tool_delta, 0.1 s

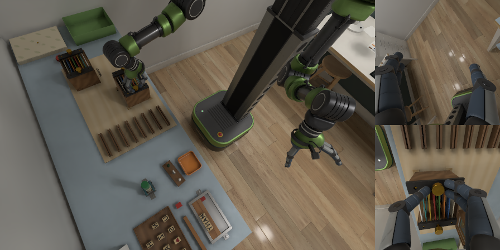R -181 766 542, -11 99 -8, -79 -14 -59, 28, tips 0 -23 145, 12 22 146, -12 22 147. L 491 598 150, 52 71 -46, -81 59 0, 126, tips 0 75 145, 12 -74 147, -12 -74 147. Base. Camera 917, 9 91 41, 100 -9 0

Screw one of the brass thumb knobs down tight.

R501500500499500500492t500504500i500496500m500494500 L500500500500500500500 B500500500
